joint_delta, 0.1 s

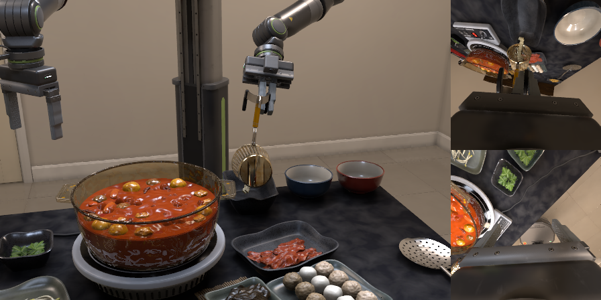R joints 68 -23 18 -1 -82 34, 601 112 227, 0 0 -100, 0 -100 0, 110. L joints -55 28 134 -15 -40 -114, 217 411 215, 66 32 -68, -56 81 -16, 8. Torso joints 871. Camera 1238 960 546, -79 -51 -35, -54 84 -1

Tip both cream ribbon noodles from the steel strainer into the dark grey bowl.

R500499499500501501500 L470402448340635547492
